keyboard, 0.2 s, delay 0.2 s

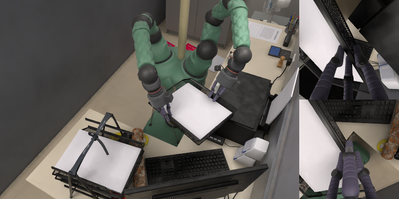R 47 924 719, 33 93 -18, -75 14 -65, 23. L 277 927 834, -41 89 -18, 68 43 59, 22. Camera 1948, -3 75 67, 100 4 0

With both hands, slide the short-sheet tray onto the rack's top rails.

R> a45 f10 w15 q1 x23 L> a46 f10 w19 q1 x22
